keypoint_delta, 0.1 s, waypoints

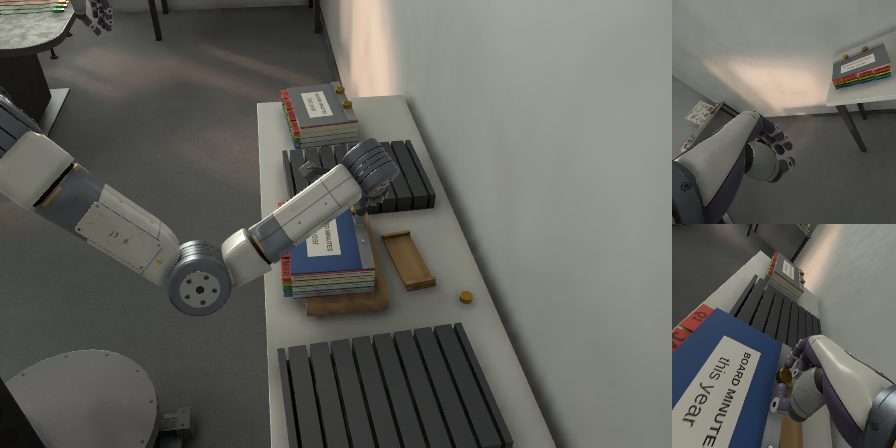R 48 723 864, 0 100 3, 5 -3 100, 14, tips 17 26 106, 17 67 108, 7 43 74, -10 40 66, -21 39 60. L -545 535 1319, 12 98 13, -67 17 -73, 10, tips 15 -35 124, 21 -59 126, 4 -60 125, -12 -60 121, -28 -62 109. Base. Camera 818, 0 65 76, 100 0 0

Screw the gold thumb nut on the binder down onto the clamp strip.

R502499498506501508489501497t501500500i501496500m500500500l501500500 L499501499499501499505499505t500500500i500500500m500500500r500500500l500500500 B500500500
